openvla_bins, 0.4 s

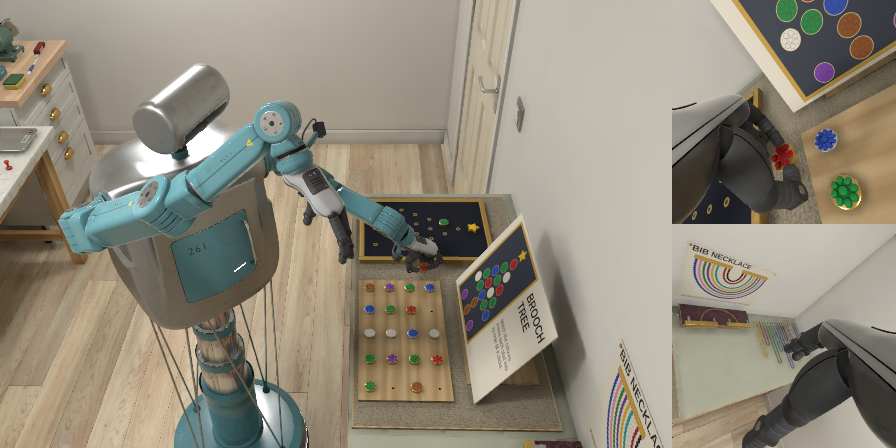R -16 22 1145, 2 75 66, 61 51 -61, 96, tips 15 -12 123, 21 106 124, 4 106 125. L 253 136 1868, 3 76 65, -97 17 -15, 14, tips 17 -26 107, 17 -66 108, 6 -45 63. Base. Camera 1386, -3 -76 -65

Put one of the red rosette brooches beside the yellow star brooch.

128 128 128 128 128 128 255 128 128 128 128 128 128 128 128 128 161 84 177 126 96 102 0 128 128 128 128 128 128 128 128 128 128 128 128
